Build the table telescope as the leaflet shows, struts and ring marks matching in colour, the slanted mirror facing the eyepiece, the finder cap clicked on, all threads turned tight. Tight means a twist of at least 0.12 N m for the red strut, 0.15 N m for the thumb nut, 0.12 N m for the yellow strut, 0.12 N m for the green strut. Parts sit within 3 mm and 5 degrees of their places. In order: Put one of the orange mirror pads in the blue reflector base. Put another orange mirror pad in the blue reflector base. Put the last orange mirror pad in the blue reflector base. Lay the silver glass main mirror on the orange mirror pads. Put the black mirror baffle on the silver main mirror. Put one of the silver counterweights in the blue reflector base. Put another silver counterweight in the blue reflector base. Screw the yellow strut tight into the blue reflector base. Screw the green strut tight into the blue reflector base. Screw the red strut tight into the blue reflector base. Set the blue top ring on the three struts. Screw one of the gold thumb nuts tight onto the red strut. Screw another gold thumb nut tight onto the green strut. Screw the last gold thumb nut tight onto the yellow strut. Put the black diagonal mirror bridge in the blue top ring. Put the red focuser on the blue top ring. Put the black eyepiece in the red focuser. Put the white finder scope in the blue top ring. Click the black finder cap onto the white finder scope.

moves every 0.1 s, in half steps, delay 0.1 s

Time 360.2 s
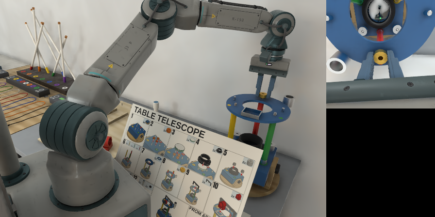C527 R584587439500600501419499558024e496525432

R501500498498616499500
R501500498500574500500
hold
hold
hold
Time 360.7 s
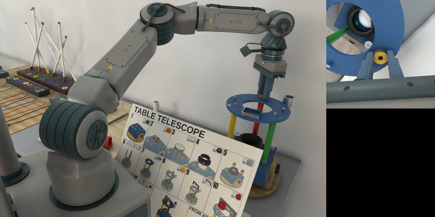C527 R584587439501600501483499599024e495529435

R500500500498450499511e501496498
R501500498498400499500
R500500500500378500500
R498498499500378500500e502476483
R498498499500376500500
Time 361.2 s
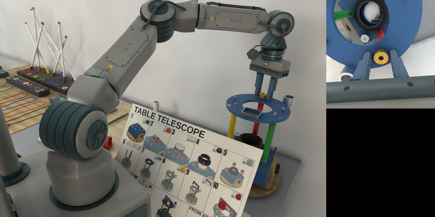C527 R584587439501600501433500574035e496526433

R499500502500376500500
R500500500500376500500e506478480
R501500498500378500500
R500500500500378500500
R500498500500376500500
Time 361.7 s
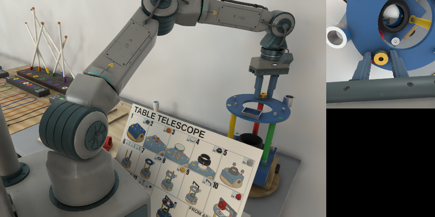C527 R584587439500600501404501471035e496520428

R498498499500376500500e507480477
R498500499499376502500
R500500500499376502500
R500498500502376501500
R501500498502378501500e507482477
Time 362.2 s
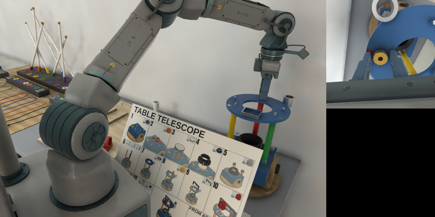C527 R583586439500600500485500401035e499515421

R500500500500378500500
R499502502500376500500
R500500500502376501500
R499498497502376501500e510490476
R500500500500378500500
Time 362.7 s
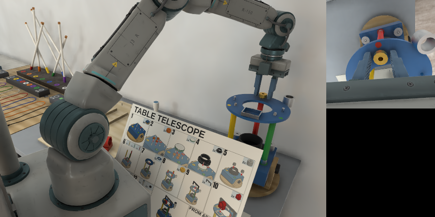C527 R583586439500600500582500443035e501510414

R499500502500378500500
R501500498500376500500
R502500496500376500500
R500500500502376501500e509492478
R499500502502376501500
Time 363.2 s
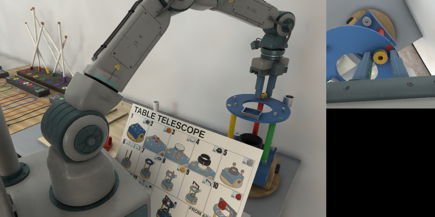C527 R584586438500600499587500549035e504507407

R500500500500378500500
R501500498500378500500
R500498500502384501500
R499500502502426501500
R500500500500472500500
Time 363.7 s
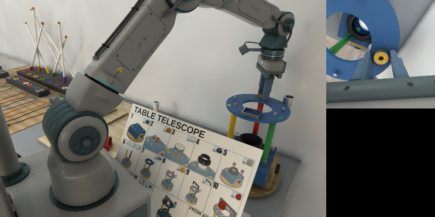C527 R584586438501600500495500600035e507506401

hold
hold
R500500500500550500481
R500500500501600498500e486502527
R500500500499622497500
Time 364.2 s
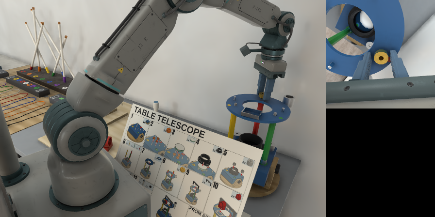C527 R584586438501600500495500600026e507506400

R500500500498624499500
R501500498500624500500
R500500500498624499500
R500500500498624499500e486510531
R500500500498624499490
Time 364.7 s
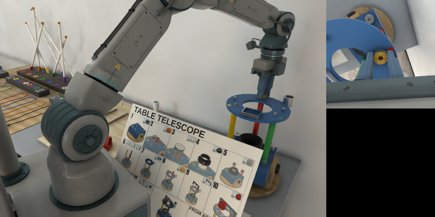C527 R584586439500600500588500548024e504507407

R500500500498624499500
R500500500498624499500
R500500500498622499500e487516529
R500500500498622499500
R500500500498624499500
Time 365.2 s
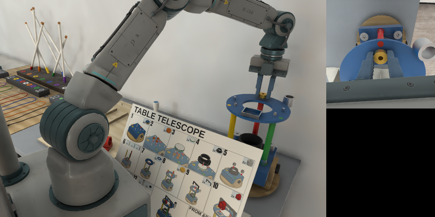C527 R583586439500600499581500442023e501510415

R501500498498624499500
R501500498498624499500e492520529
R501500498498624499500
R501500498498624499500
R501500498497624501500
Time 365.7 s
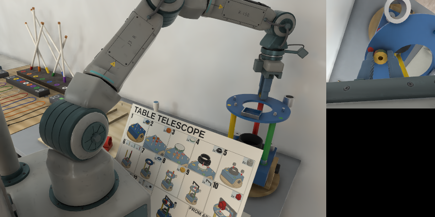C527 R583587439499600500483500402023e499515422

R501500498497624501500e494526529
R501500498496622500500
R501500498497622501500
R501500498497624501500e494526524
R501500498497624501500
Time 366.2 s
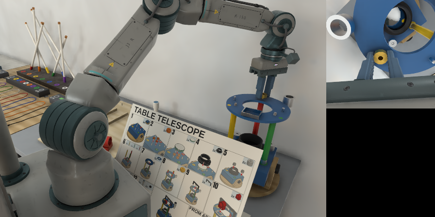C527 R583587439499600501404500472023e497520428

R501500498497624501500
R499500497498624499500e495528522
R499500497498624499500
R501500498497624501500
R501500498497616501500e500526518
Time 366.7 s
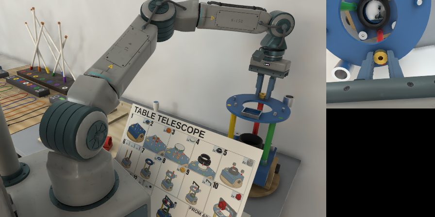C527 R583587439500600501434499575023e496527434

R498500499498574499500
hold
R501498498500504500500
hold
hold
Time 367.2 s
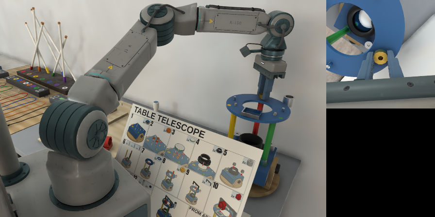C527 R584587439500600501483499599023e496530436

R498500499500450500511
R500500500500400500500e499482488
R501500498500378500500
R500500500500376500500
R500498500500376500500e500478482
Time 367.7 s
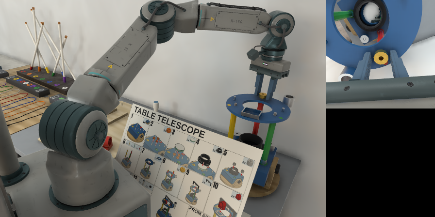C527 R584587439500600501433499574034e496527434

R498498499500376500500
R499500502500376500500
R500500500500378500500
R500500500502378501500e505478478
R498500499502376501500
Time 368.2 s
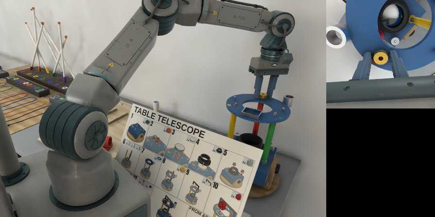C527 R584587439500600500404500471034e497520428

R500498500500376500500
R500498500500376500500e507482477
R500500500502376501500
R500502500502376501500
R499498497500378500500
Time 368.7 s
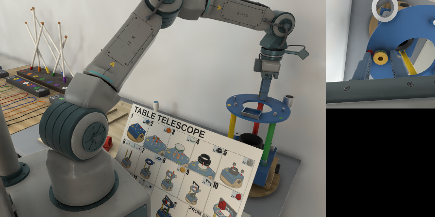C527 R583587439500600500485500401034e499515422

R499498497500378500500e507486479
R500500500500376500500
R502500501500376500500
R500500500500376500500
R500500500500378500500
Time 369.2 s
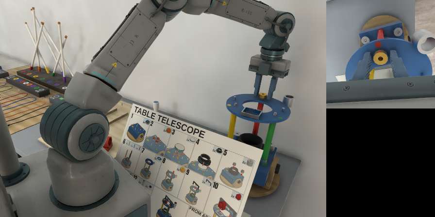C527 R583587439500600500582500443034e501510415

R500500500500378500500e509490478
R500500500501376503500
R500500500501376503500
R501498498500376500500
R500500500501378498500e507490479
